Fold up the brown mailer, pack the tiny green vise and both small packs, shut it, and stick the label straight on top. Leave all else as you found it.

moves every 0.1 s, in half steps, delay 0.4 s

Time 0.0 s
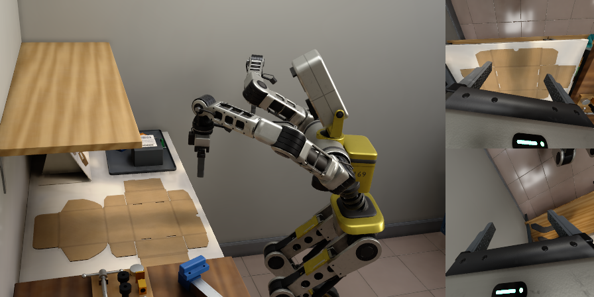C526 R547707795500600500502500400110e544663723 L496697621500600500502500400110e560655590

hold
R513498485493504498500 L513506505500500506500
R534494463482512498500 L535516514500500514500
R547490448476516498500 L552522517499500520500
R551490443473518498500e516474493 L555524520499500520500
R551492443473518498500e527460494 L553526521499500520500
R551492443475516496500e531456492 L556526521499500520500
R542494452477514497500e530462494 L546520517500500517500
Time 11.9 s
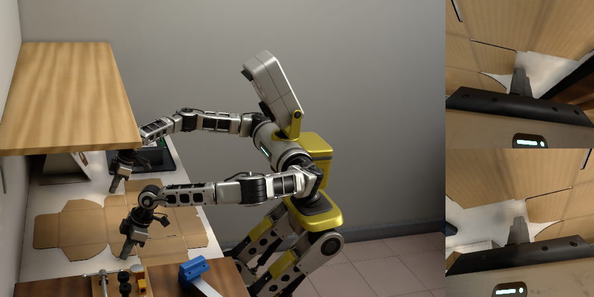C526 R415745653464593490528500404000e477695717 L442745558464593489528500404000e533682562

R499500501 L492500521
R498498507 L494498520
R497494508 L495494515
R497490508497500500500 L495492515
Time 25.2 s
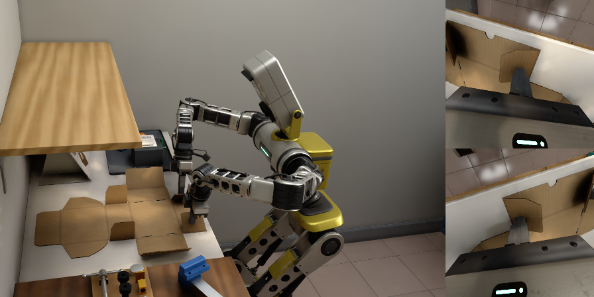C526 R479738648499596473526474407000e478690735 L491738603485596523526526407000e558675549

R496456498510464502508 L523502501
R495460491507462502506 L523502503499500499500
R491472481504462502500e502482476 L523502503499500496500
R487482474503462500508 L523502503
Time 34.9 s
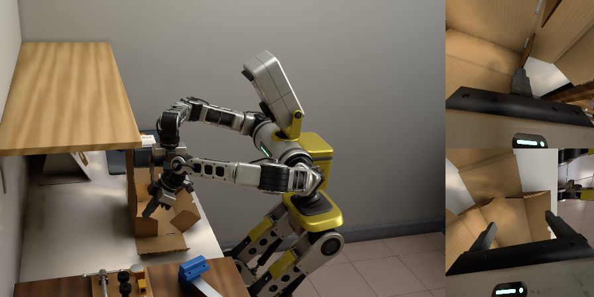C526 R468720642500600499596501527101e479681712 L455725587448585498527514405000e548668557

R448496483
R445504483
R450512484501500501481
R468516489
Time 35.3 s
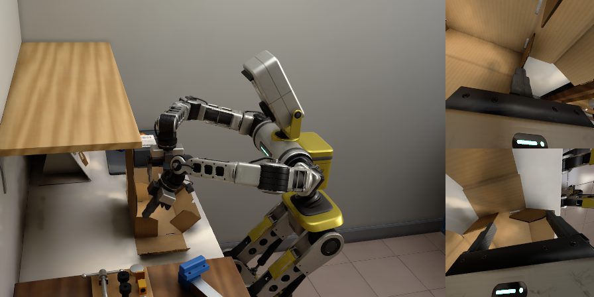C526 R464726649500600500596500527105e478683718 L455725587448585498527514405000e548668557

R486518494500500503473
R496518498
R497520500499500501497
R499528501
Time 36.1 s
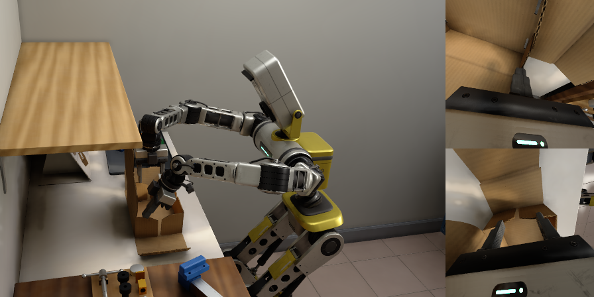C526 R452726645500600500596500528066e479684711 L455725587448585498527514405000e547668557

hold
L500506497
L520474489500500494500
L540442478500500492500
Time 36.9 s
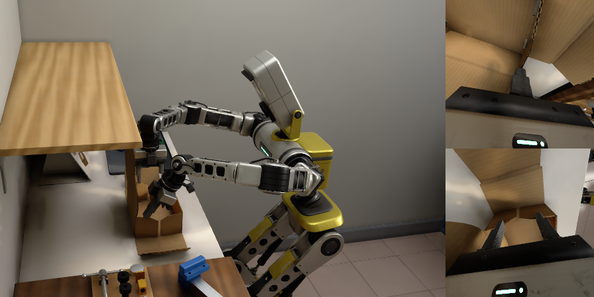C526 R451727645501600499596499527065e479685711 L455725587449586498527514405000e549668557

L540518396500500483500e529522481
L537522402500500483500e520520486
L518546420500500486500e500522492
L494572445499500487500e476524498
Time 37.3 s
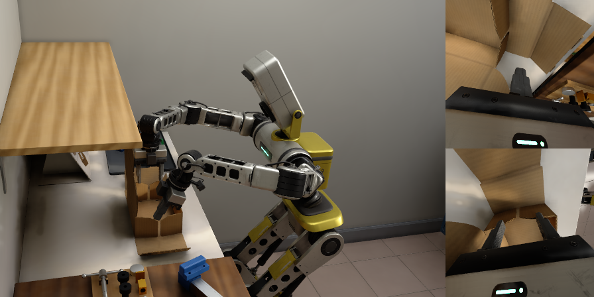C526 R451727645501600499596500527065e479685711 L466718570457590499527512405000e559669551

L474592470499502490500e457528504
L465594489499500493500e452528510
L471562511
L481522529503500500500
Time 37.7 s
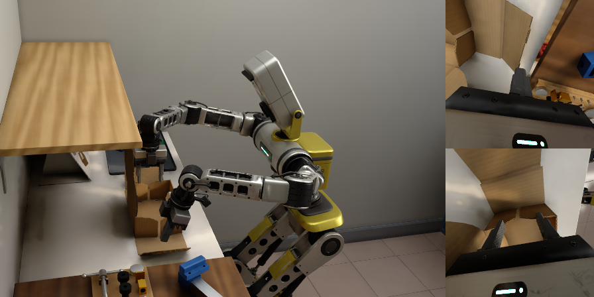C526 R451727645500600499596500527065e479685711 L473722552467594499528509405000e563674548

L485502545514500506500
L482502553528500509500
L483502552531500509500
L483498546528500509512
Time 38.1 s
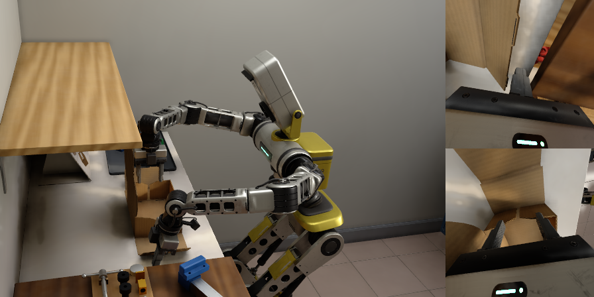C526 R451727645500600499596500527065e479685711 L468741547474596499528507404000e554679550

L488478534525500509500
L492460521524500508530
L494456517527500508500e507500496
L492464521529502508522e506502497
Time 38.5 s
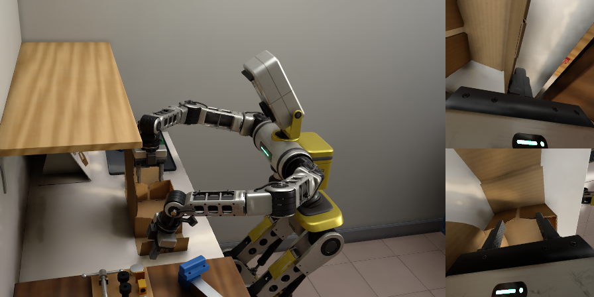C526 R451727645500600499596500527065e479685711 L465741557469594515528524407000e553682549

L491470528528502509500
R506532500503500500500 L486478538524500508508
L483480549521500505500
L481482556518500505505
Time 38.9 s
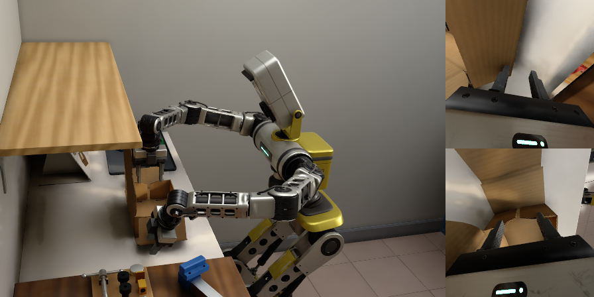C526 R451726645500600499596500527067e479685711 L463734563463587532526542413041e555683548

L480490557514500503500
L480494557510500502509
L478494562e483488511
L480494563497500500488
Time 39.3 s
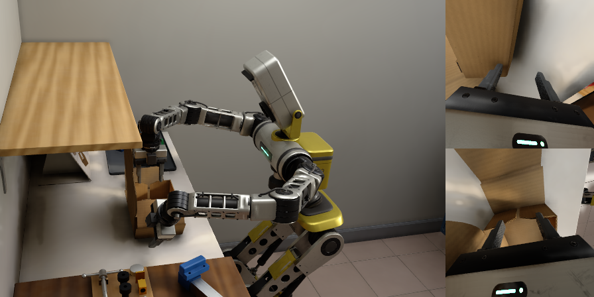C526 R451727645500600499596500527065e479685711 L461729569459579546523558422070e555685548

L481500556485500495500
L485510542473500492500
L489516529466502491500
L492524518465500489495
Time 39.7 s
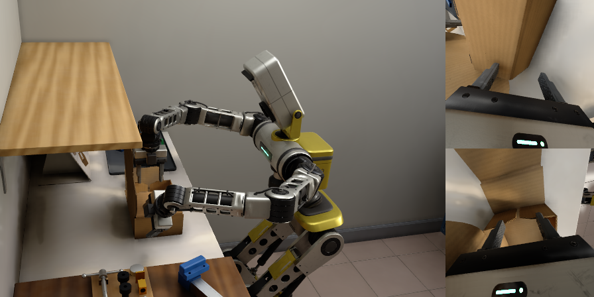C526 R451727645500600499596500527065e479685711 L457726583458573553522565427084e552685549

L496528507464500488500e466462537
L497532503464500488494
L497534500465500489500
L500538500466500488490
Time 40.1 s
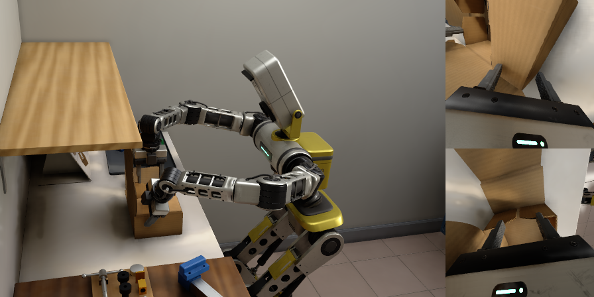C526 R451727645500600499596500527065e479685711 L454726593460581543524554419071e546678554

L500538494468500489500
L500538497471500489488
L500536492479500492500
L502538493490502495486e487518501
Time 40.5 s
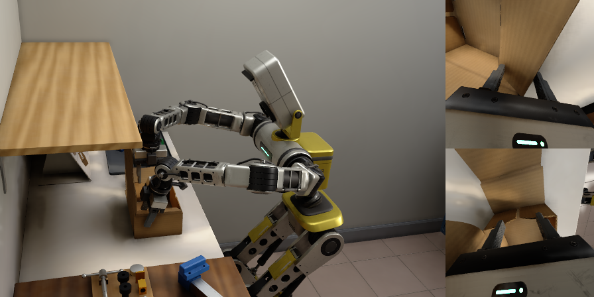C526 R451727645500600499596500527065e479685711 L454731594467593518527528408061e539671562

L503530489497500497500e497522489
L503524492500500497490
L503516486497500497490
L505510487493500496490
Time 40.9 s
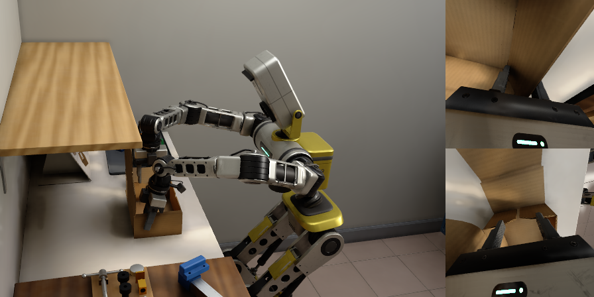C526 R451727645500600499596500527065e479685711 L454738592474596494529501404040e533668569

L505508485489498494500
L503508486486498494500
L502506487
L502506490494498497495
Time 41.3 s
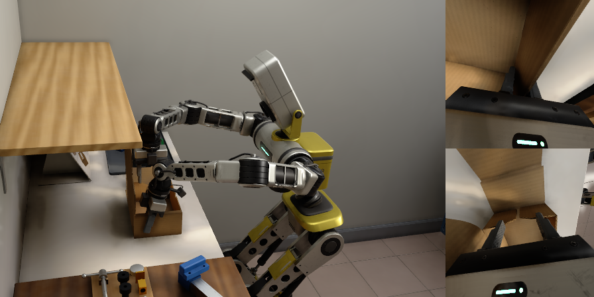C526 R451727645500600499596500527065e479685711 L455740590474596492528500404020e534670567

hold
L500508492e496508498
L500514492e494514497
L500524492e494516497
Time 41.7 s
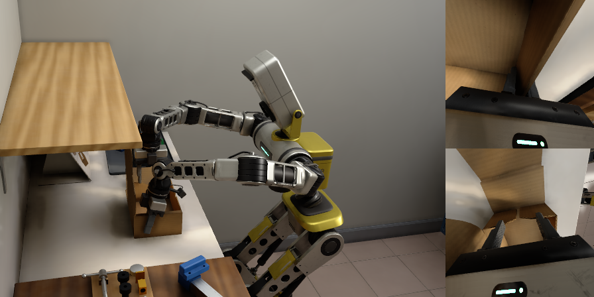C526 R451727645500600499596500527065e479685711 L455740589476596487528493404015e533670569

L499536493e492518500
L499546493
L502550493
L502550493
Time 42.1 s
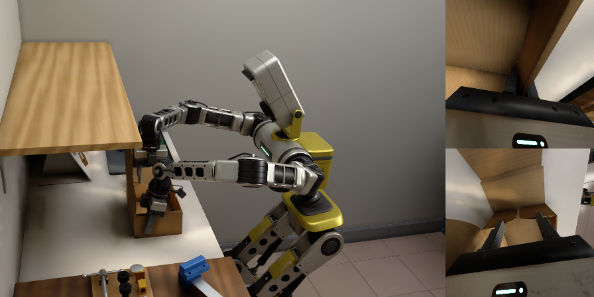C526 R451727645500600499596500528065e479685711 L456741588476596486528493404013e533671568

L502548493
hold
L502544493496500496500
hold
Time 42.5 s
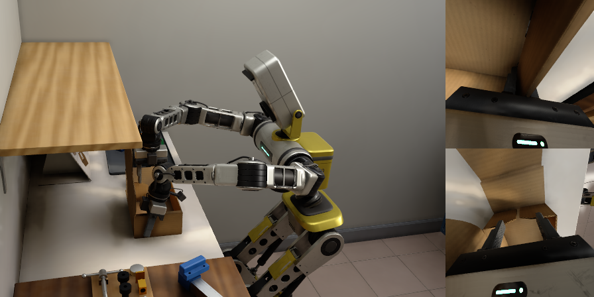C526 R451727645500600499596500527065e479685711 L455743588475596487528494404013e532673567

hold
L502542496496500496510
L500542494496500496505
L500542494497500497504
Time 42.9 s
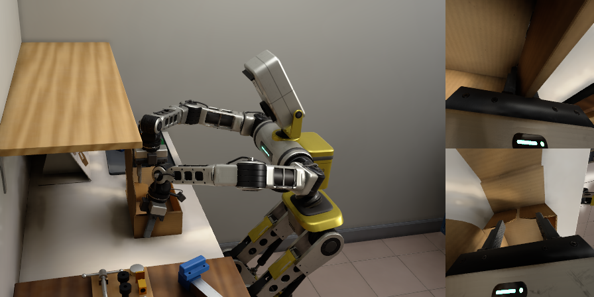C526 R451727645500600499596500527065e479685711 L455744588476596486529494404014e532674567

hold
L499538496497500500500
hold
hold
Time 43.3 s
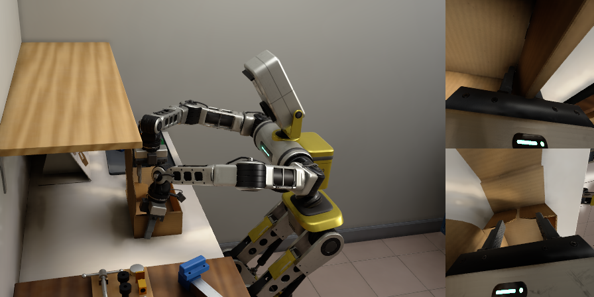C526 R451727645500600499596500527065e479685711 L456744588477596486528493404023e532674568

R515496513499516501490
R526466528496532501482e499476548
R515458536494538503500
R495470538493538501494
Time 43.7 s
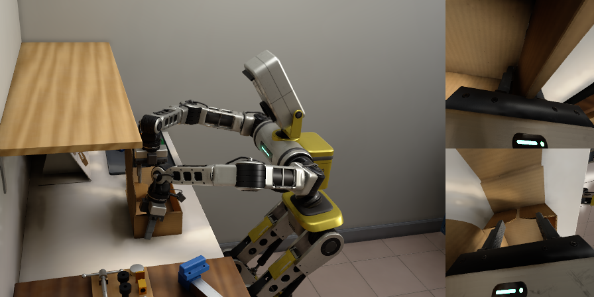C526 R451727645500600499596500527065e479685711 L456745588478596486528492404028e531674568

R481490538493540501500
R476500539493540501493
R473504539493538501500
R473506539493538501494
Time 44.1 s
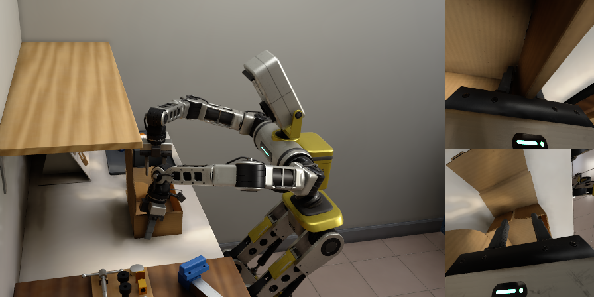C526 R455721650499600497600502509047e479681718 L456745588478596486528492404028e532674568

R473506539493538501500
R473506539493538501493
R473506539494538500500e507498540
R473504539494538500494
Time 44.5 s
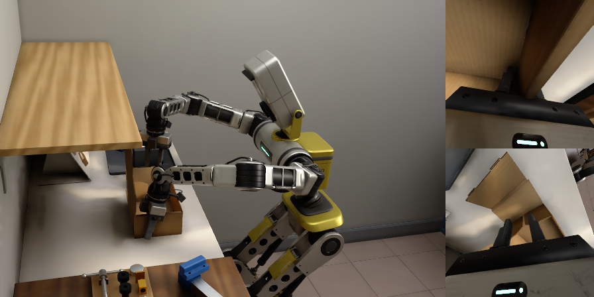C526 R452719658496600492599503483034e479682729 L456745588478596486528492404028e532674568

R473504539493538501500
R475506540493538501494
R473506539493538501500
R473504539493538501492
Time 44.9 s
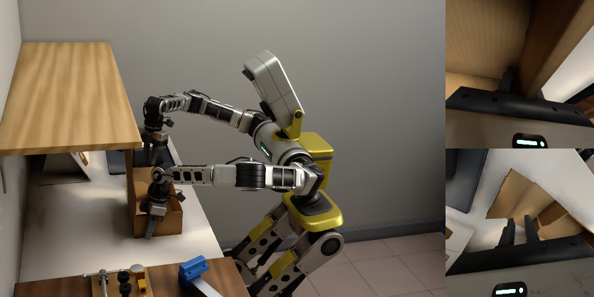C526 R447720668491599488588502452021e480683738 L456745588478596486528492404028e532674568

R475508537494538500500
R474516533494538500500
R468538522494538503500
R464562509494538503500
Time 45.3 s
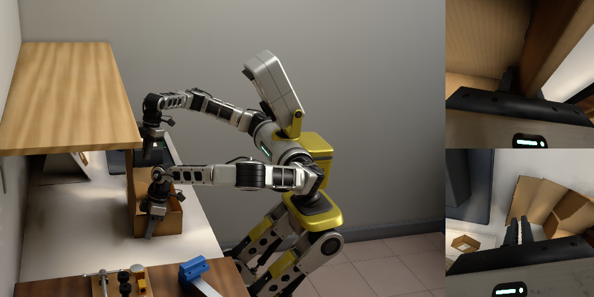C526 R442720677486598486571500429008e482684746 L456745588478597486528492404028e531674568

R462586495493538501500e494528497
R464594485494534500500e492530488
R478564474497520500500e491522481
R497526465497508500500e492510480
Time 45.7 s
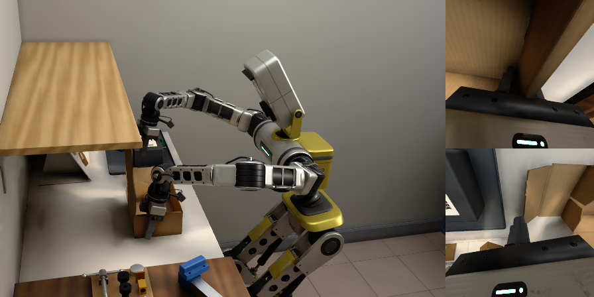C526 R437723684481597486547497412000e484686752 L456745588478597486528492404028e531674568

R510510455485502495500e496506490
R513510449472498491500e500518503
R511508448469498491500e503520509
R510502452471500492512e501518507
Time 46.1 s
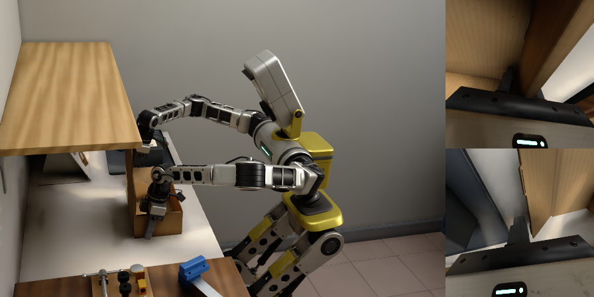C526 R430739682477596487526493404000e482692749 L456745588478597486528492404028e531673568

R507482466475500494500
R503462477476500492536
R503458480473500492500
R503464477472500491522
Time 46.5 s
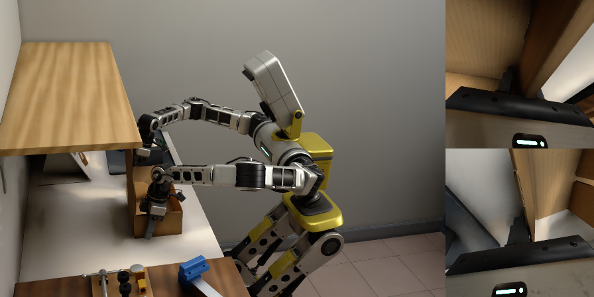C526 R433741672481594471525476406000e482695748 L456745588478597486528492404028e532674568

R505472470473498492500
R507478461476498492508
R511482451480500494500
R513486444482500495505
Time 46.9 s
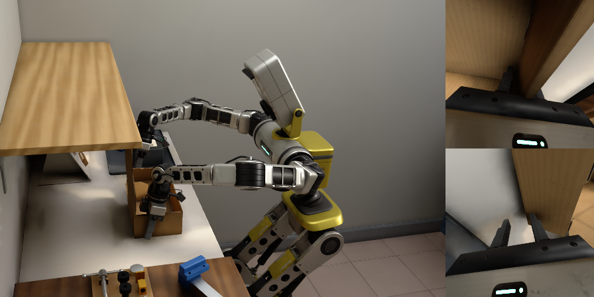C526 R434734667485587453523457413041e483696751 L456745588478597486528492404028e531673568

R514492440485500495500
R515496437490500495509
R515496434e486490461
R513496435504500502488
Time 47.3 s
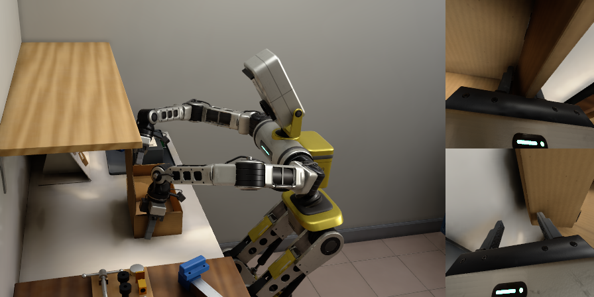C526 R436728661489579440521442421070e483699751 L456745588478597486528492404028e531673568

R511502445515500505500
R510510455527500508496
R505520468534500509500
R502526479537500510500
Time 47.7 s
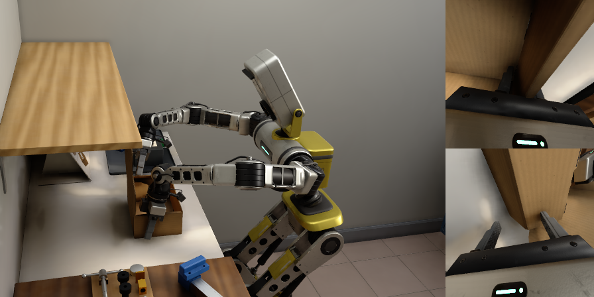C526 R440726646491573432519435427084e480699744 L456745588478597486528492404028e531674568

R499530490537500510500
R497532494537500510491
R497536497537500510500
R499540496535500508490
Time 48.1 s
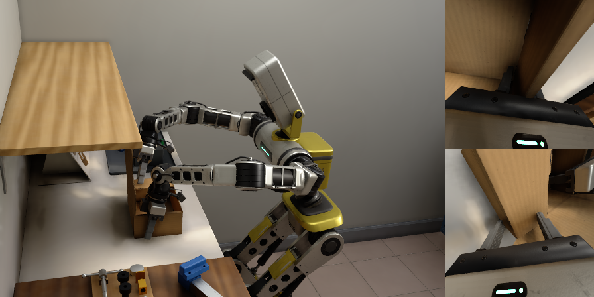C526 R443726636487583446523449417069e477693731 L456745588478597486528492404028e531674568

R497542500532500508491e507488452
R497546497528498506490
R494542503520500503487
R496538504510500502490
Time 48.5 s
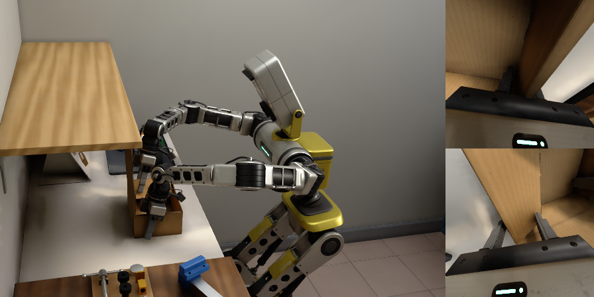C526 R443730636481593467525472407061e477688719 L456745588478597486528492404028e531674568

R497532506503498500490
R497520508500498497490
R497516508504500499490
R497512511508500500490
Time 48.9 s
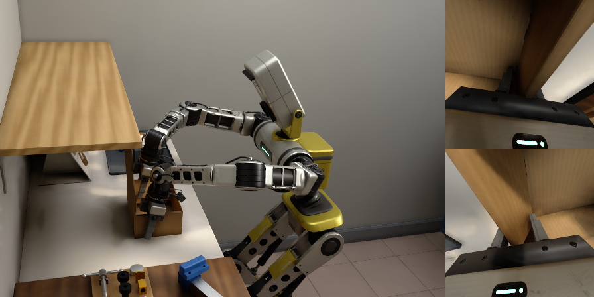C526 R442737638475596492525499403040e479686710 L456745588478597486528492404028e531674568

R494510511513500502490
R494508511513500502490
R496508507510500502500
hold
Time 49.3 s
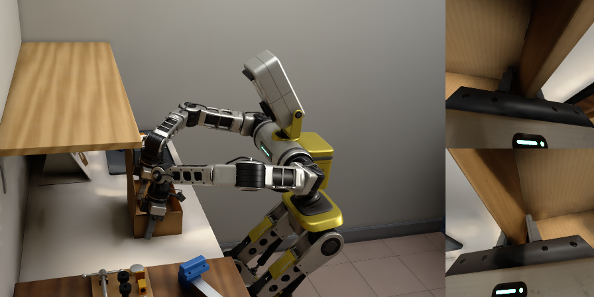C526 R441740640474596494526501403025e478687711 L456745588478597486528492404028e531674568

hold
R497508503506502500494
R497516503
R499526501
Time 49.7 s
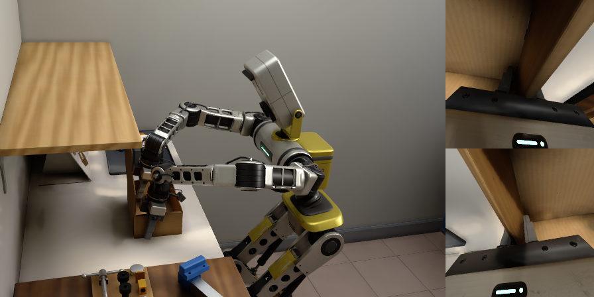C526 R441740641473596499526506404016e478686710 L456745588478597486528492404028e531674568

R499536501506500500500
R497546500
R499552499
R499552499506502500507
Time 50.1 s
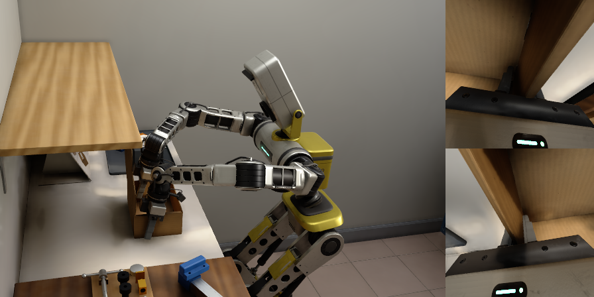C526 R441740642473596499526506404014e478686710 L456745588478597486528492404028e531674568

R499546499
hold
hold
R497540497
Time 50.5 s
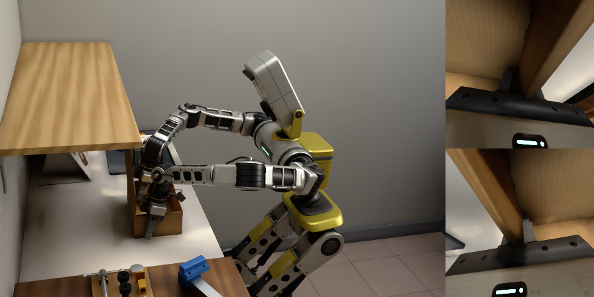C526 R441743642473596499526506404014e478688711 L456745588478597486528492404028e531674568

hold
R497540497504498502510
R497540497504498502505
R497540497504498502510
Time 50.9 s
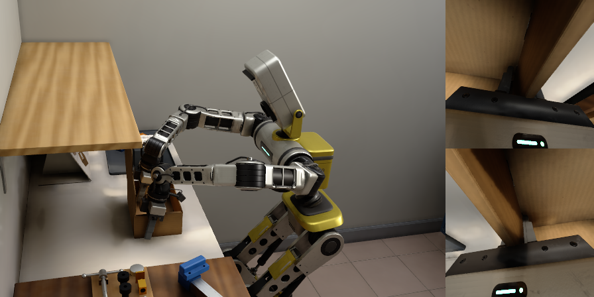C526 R441744642473596500525507403014e478689710 L456745588478597486528492404028e531674568

hold
R497536497
hold
hold
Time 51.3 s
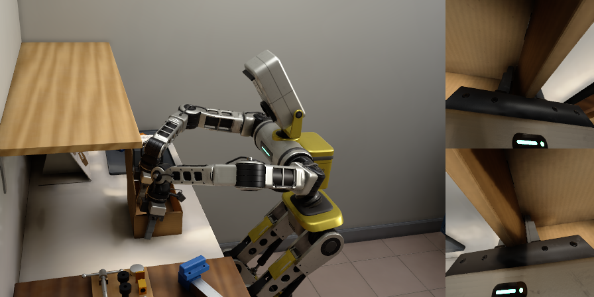C526 R441745642474596500525507403022e478689710 L456745588478597486528492404028e531674568

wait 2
R496524496503500503506 L497526494497500503506
R496508496503500503512e503490497 L499510496497500503512
R497476491 L496478498
R499442493 L499442501
R509422497 L505422506
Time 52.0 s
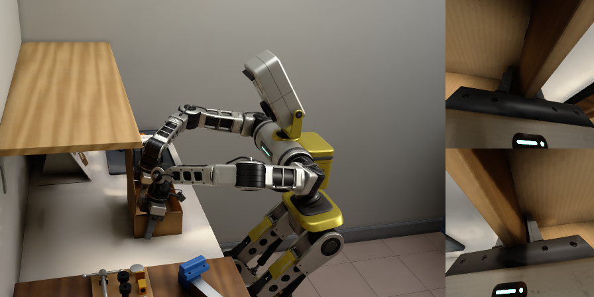C526 R441745642474597501526507404028e478689710 L456745588478597486528492404028e531674568

R518426502 L517426506e521458502
R521434505 L520434506
R522434509 L522438506500502500504
R519436529500506500500 L526456495494514500500
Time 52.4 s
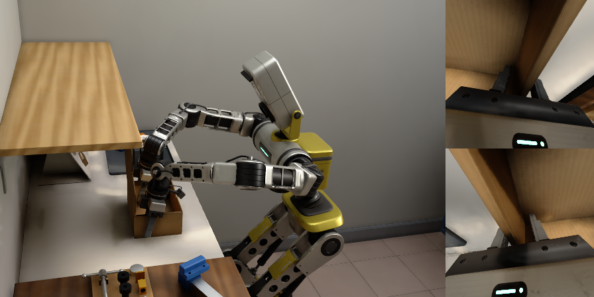C526 R441739641474597502526509404040e479685709 L456739588478596485528491404040e533672568

R513442554499512499504e506466553 L526472484487526501504
R496464581499516499500e502478572 L526480481484534501500
R483488599499520499503e500492585 L527484480482536501504
R477500607497524497500 L526484478482534501500
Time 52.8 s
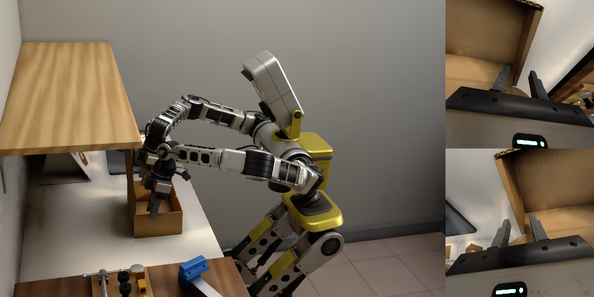C526 R445723642473596502526509404040e481677710 L460724589477596485527491404044e538664568

R476500608497524497503 L526482478484534501505
R474500607499522499500 L526482478484534501500
R476500605499522499503 L527482480484534501504
R477500607497524497500 L527482480483534500500
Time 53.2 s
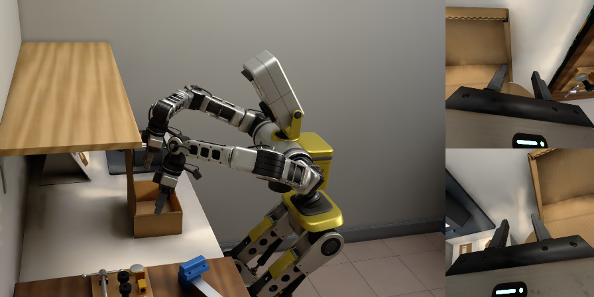C526 R445715658474596504515508401047e481672724 L466718585472594480505481402052e545661563

R477498607499524499503e523508571 L526482478482536501504e543500481
R476500608499522499500e526506566 L526484478484536501500
R477498607499522499503 L527482480484534501504
R476500605499524499500 L526482481484534501500
